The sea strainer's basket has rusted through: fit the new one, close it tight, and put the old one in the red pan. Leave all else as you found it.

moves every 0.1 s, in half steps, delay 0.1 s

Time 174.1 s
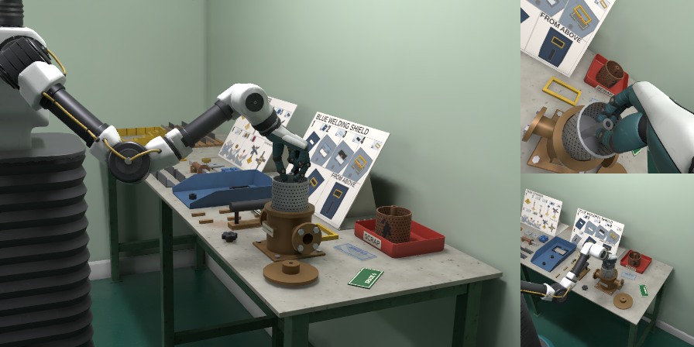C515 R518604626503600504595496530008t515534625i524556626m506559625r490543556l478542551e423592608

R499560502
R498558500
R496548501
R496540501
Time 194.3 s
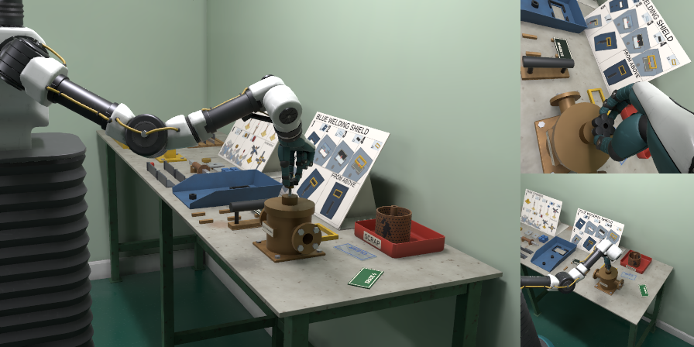C515 R518605627500600500538500592029t515524624i524569625m506569625r490542556l478541551e435575607

R496506501
R498506500
R498504500
R497500503
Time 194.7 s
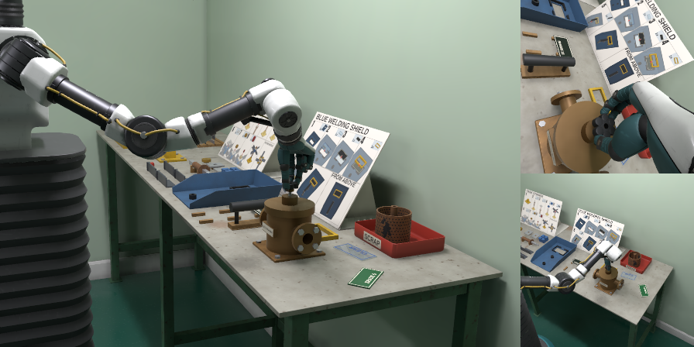C515 R518607627500600500538500592030t515525624i523569625m505569625r490543556l478541551e434576607

R497498503
hold
Rt502536485
hold
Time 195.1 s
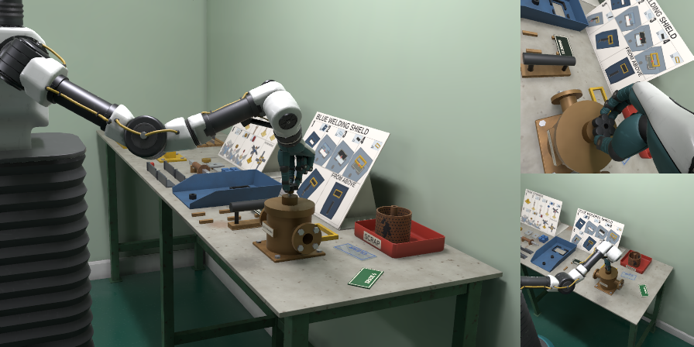C515 R518608627500600500538500592030t515524624i523569625m505569625r490543556l478541551e434576607

R496498501
R496502501
R498502500500512500500
R498500500500532500500
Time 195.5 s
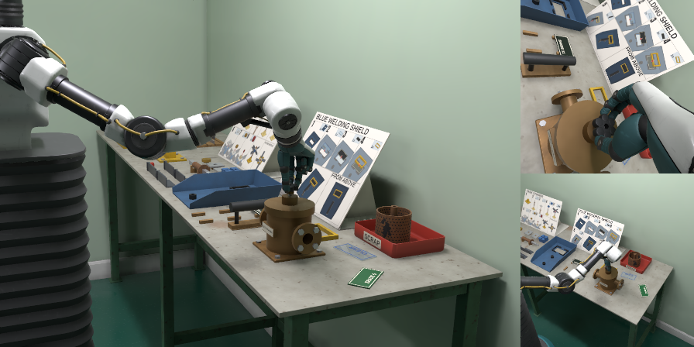C515 R518609627500600500538500592030t514524624i523569625m505569625r490543556l478541551e434576607

R498500500500560500500
R498500500500586500500
R498498500500592500500
R496498501500584498500
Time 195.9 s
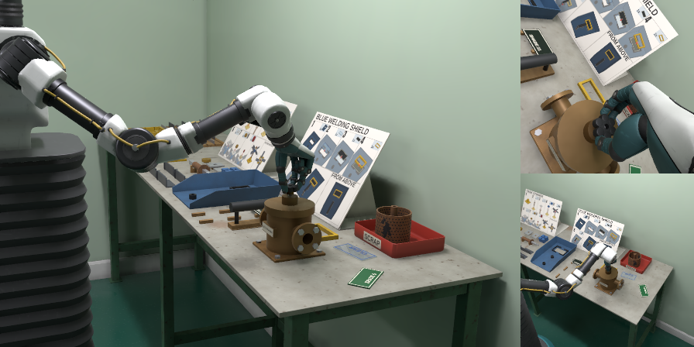C515 R518609627500600500568500574030t513524624i523568625m505569625r490543556l478541551e428585605

R496498501498560499500
R496498501498532500500
hold
hold
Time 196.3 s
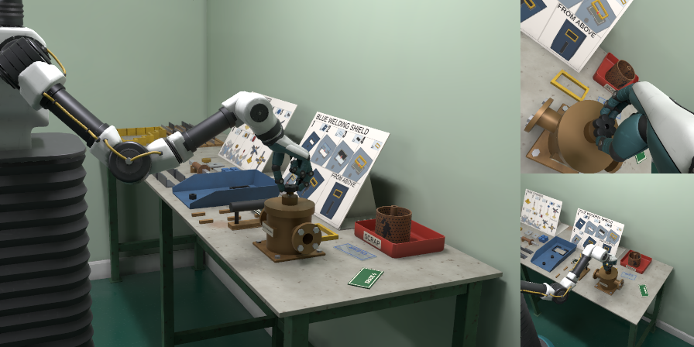C515 R518609627500600500592500539029t512525624i523568625m505569625r490543556l478541551e424592609

hold
R498498500t503519495i499490498m500490497
Rt499500500i500499500m500499500
R502498501t500498500i500502500m500502500
R505498503t499496500i500504500m500504500
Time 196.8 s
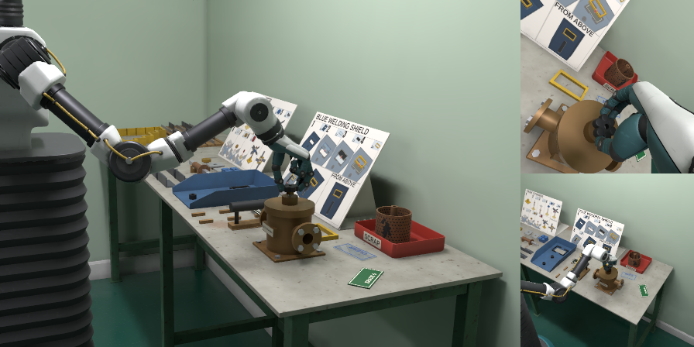C515 R519609627500600500593500538032t512523624i523569625m505570625r490543556l478541551e424591609

R509498502t500491500i500510500m500510500r500499502l500499501
R510496508t501492500i500508500m500507500r500499504l501497503
R510494524t502494500i501505500l501498505
R508496541t503497500m501501500r500499506l500499503
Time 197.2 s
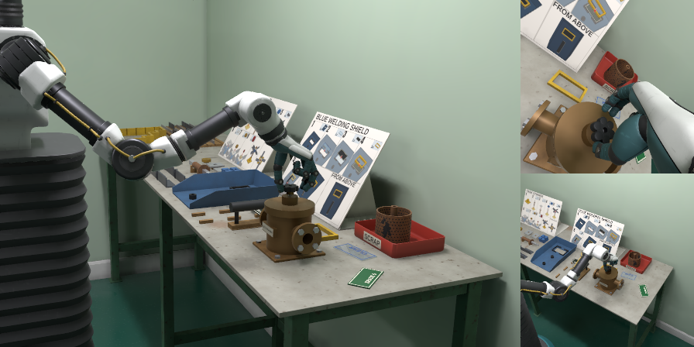C515 R521609628500600500593500538050t513513624i523578625m506578625r490541559l479539553e425590611

R521494544t504501500l500500502
R537496534t505505500r500499505l500501503
R547494507t503508500r500500502
R545496481t500510500r500500502l500501503
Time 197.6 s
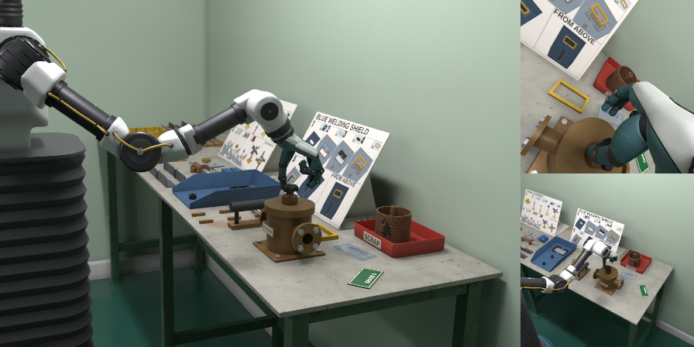C515 R526609635499600500593501538056t519507624i524578625m506579625r490540565l478539557e428587618

R527496457t496510500l500500502
R504496446t493506500
R475498448t491501500
R454500464t491494501l501499500
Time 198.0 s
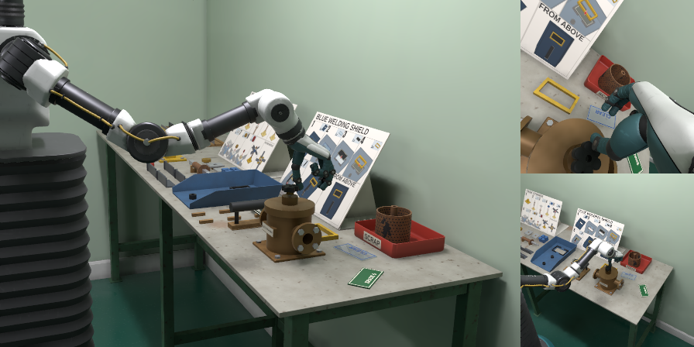C515 R531609628500600500593500538039t519525623i524578625m506579625r490540566l478540559e432581617

R443500493t494490501
R445500519t498487501
R464498546t502489501
R487498557t505492501
